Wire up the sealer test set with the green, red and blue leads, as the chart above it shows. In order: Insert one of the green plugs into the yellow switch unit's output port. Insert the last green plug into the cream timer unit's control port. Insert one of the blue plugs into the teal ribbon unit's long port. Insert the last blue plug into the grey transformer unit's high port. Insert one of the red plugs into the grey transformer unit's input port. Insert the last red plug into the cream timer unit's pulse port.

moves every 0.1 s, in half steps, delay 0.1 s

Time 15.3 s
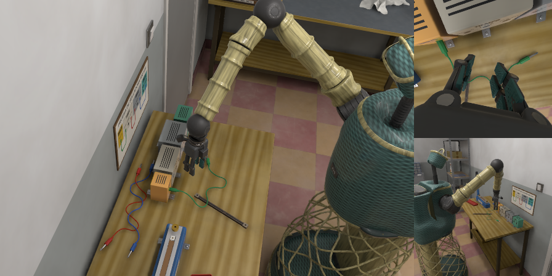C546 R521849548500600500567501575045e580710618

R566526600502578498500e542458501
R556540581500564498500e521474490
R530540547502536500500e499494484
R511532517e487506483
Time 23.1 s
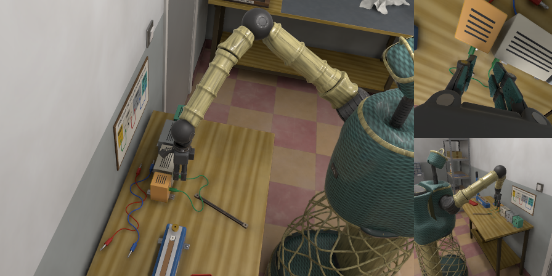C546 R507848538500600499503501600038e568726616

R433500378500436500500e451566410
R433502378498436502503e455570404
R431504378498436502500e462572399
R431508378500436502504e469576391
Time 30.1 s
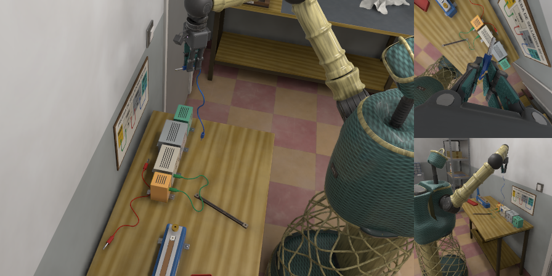C546 R512735566498600500457499590013e603699642

R592558503498540498500e556494551
R581572496498540498500e545496540
R571582494500542498500e535500533
R560590503500542498500e530504530
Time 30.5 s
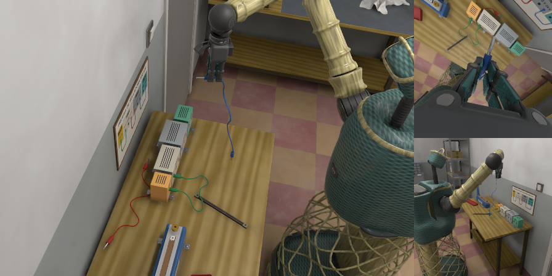C546 R534749567498600500490500599013e616697654

R551598516498540498500e525510534
R537602535498530498500e519522544
R524604550500520500500e512536551
R511604563500510500500e510546557
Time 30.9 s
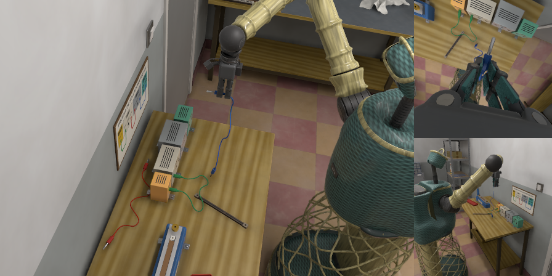C546 R543768571499600500514500599013e621700661

R502600574e507554561
R497598582e507560563
R493598584e507562561
R493600584e508564557
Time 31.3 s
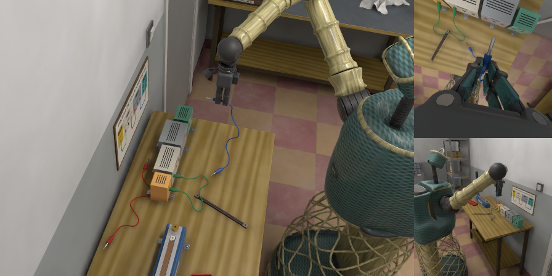C546 R543793589499600499518501598013e623711675

R493602582e510564553
R496602576e510564549
R498604572e508566545
R500608570e509566543
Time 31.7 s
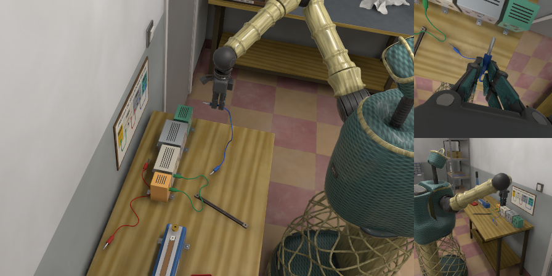C546 R542813604500600499519501598013e625726687

R503610566e507564539
R505614563e507564535
R505614561e506562531
R505612559e504560526
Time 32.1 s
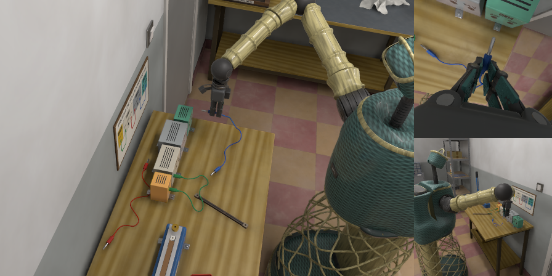C546 R542840621500600499518501598013e627740696

R502606556e500552520
R489584543e489534507
R476556528e476516494
R475532514e477504490
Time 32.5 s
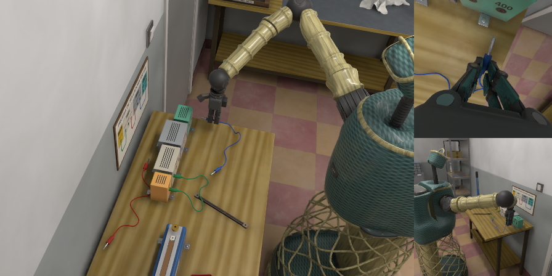C546 R541861632500600500519501598013e626751700

R480512504e481502490
R490502499
hold
hold
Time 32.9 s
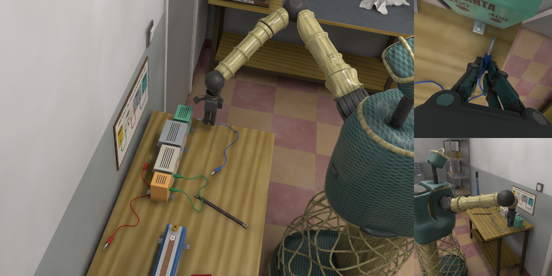C546 R537864633499600500519500598013e622752698

R500498500
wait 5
R500498498
hold
R502498498
R502498498
hold
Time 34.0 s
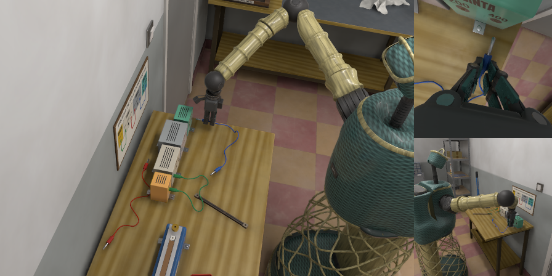C546 R537864633499600500519500598013e623752698

R498498498
R494496498500498498500
R488496497
R480494496
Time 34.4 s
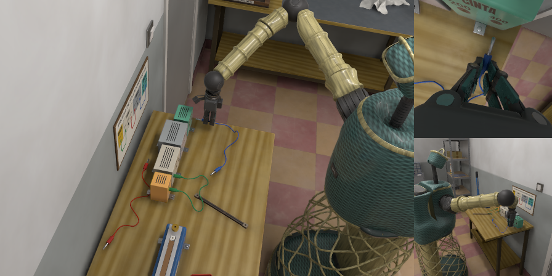C546 R537864632500600500518500598013e622751698

R476494496
R476496498
R478498500
R480498502
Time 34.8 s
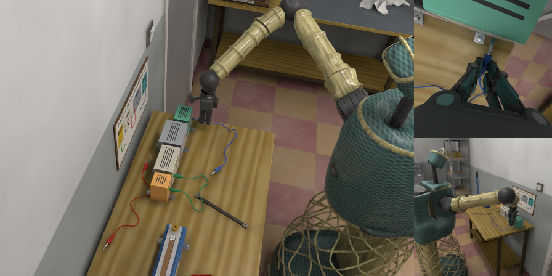C546 R532863632500600500518500598013e618749695

R478498504
R478498504
R476498504
R474498504
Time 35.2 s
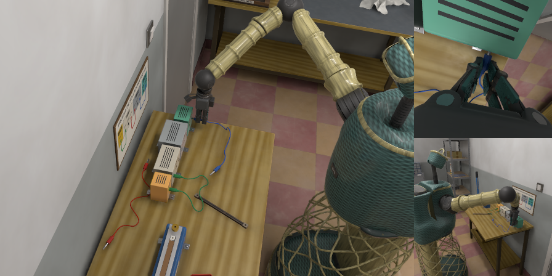C546 R528863633501600500518500598013e615748693

R472498504
R471498506502500502500
R471498506
hold
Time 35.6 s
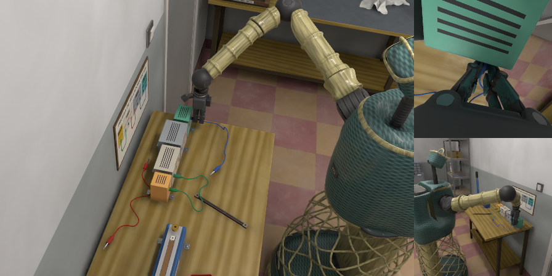C546 R524863633501600500518500598013e612748691

hold
R490498503
R498498502
R502498500
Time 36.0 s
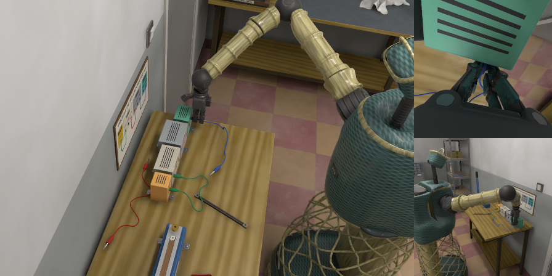C546 R524863633501600500518500598013e612747690

R504498498
R504498498
hold
hold
R502498498500500500519
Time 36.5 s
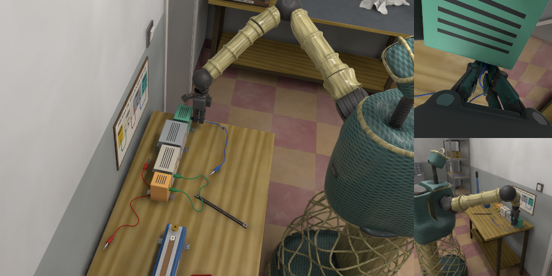C546 R524863633500600500518500598013e612747691

hold
hold
R500496500
R502488498
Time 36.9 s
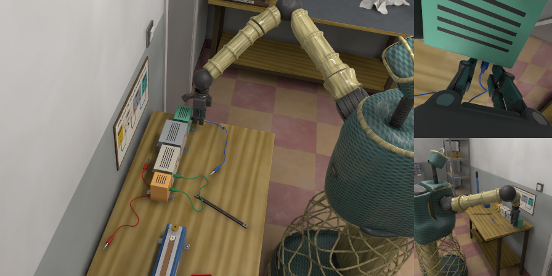C546 R525863634500600500518500598033e613747691

R506476496e515498509
R512454495e525494512
R517438485500494500504e529486510
R528446446500474500500e510478497
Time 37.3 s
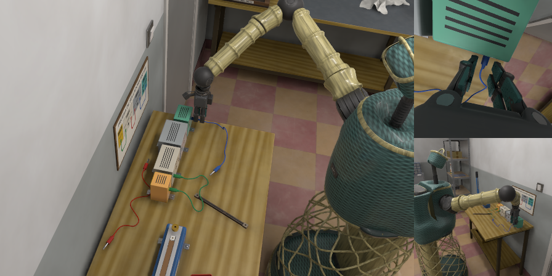C546 R526860633500600500518500598032e616746692

R536466407500452500508e486472479
R541486385500444498500e465470465
R544496379500442498503e453472456
R544498379498442498500e448472452
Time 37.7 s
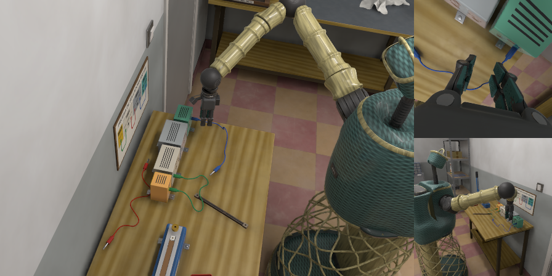C546 R533850616500600500488500599040e614741689

R544502377498440498504e444474447
R544506377498440500500e441476439
R544512379498442500503e437480435
R538526395498448500500e433492430
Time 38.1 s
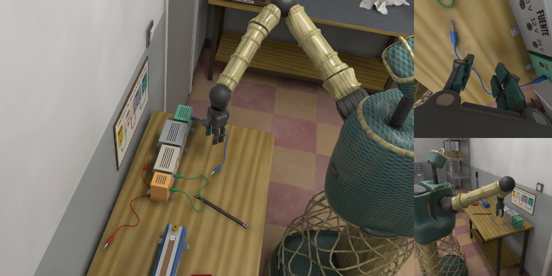C546 R543850590500600501446499584047e602734677

R531542412498458500500e437502439
R518542447498476498500
R508532479
R502518496498498500500
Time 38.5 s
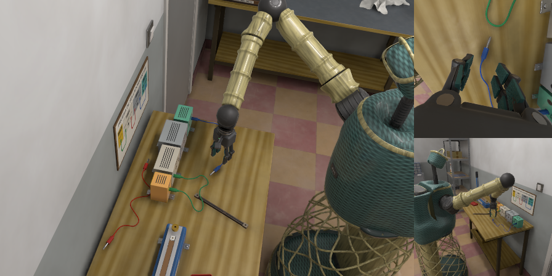C546 R549857572500600501424499565050e589733663

hold
hold
hold
hold
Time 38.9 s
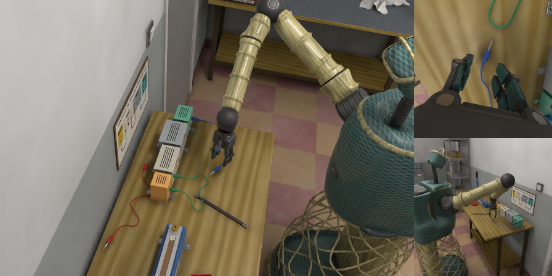C546 R550860571500600500423500564050e588734663

hold
R498512500500504502493
R498528500500508502481
R498548498500510500500e477522490
R498560498500510500500e471530488
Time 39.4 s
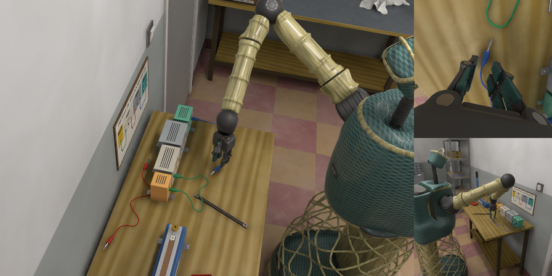C546 R549864571500600500426500567031e586735662

R498552500
R500534500
R502518500500502500500
R500510498
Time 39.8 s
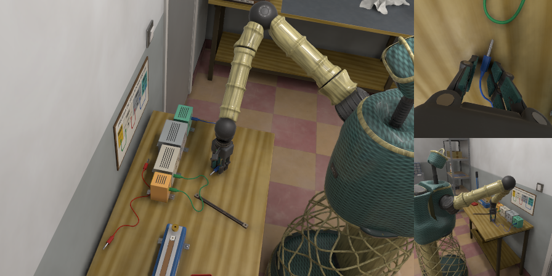C546 R549874571500600500428500570031e581740659

hold
R498504500500500500497
R498504500500500500496
hold
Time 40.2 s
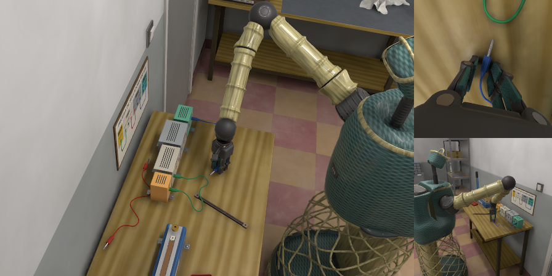C546 R549874571500600500429500570027e581740659

R500504500500500500503
hold
hold
hold
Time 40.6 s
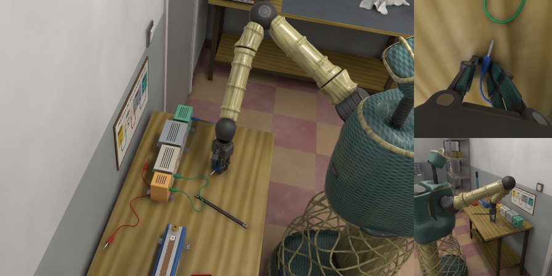C546 R549874571500600499429500570030e581740659

R498504500500500500490
R498504500500500500490
R498504500502500500490
R500504500502500500480
R500504500500500500500
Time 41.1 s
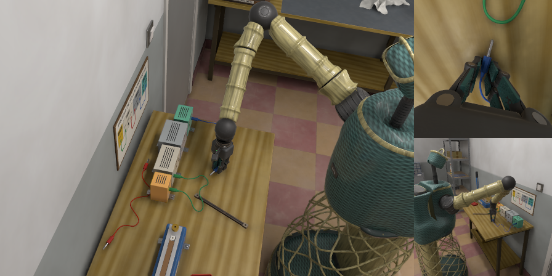C546 R549874571499600500429500570020e581740659

hold
hold
hold
hold
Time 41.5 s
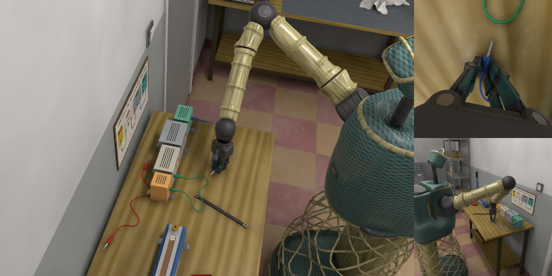C546 R549874571499600500429500570020e581740659

hold
R500500500
R500492500
R498476502500502500500
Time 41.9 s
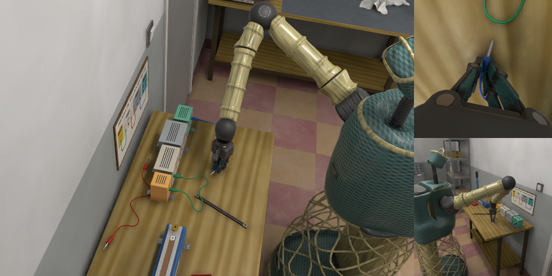C546 R549874571499600500429500570013e581740659

R493454517500520500500e530484526
R487442539500540500500e547482544
R476456568500562500500e556490557
R469480590500578500500e556500557
